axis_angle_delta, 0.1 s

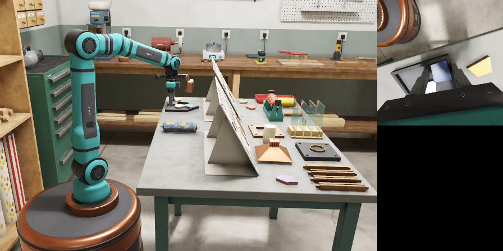R 555 244 28, 0 0 -100, 43 90 0, 56. Base. Camera 1 -1573 600, 32 88 -36, 94 -34 2

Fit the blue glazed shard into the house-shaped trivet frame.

position: 0.0 0.0 0.0; rotation: -0.93 -0.20 -0.32 0.1; gripper: 5.7
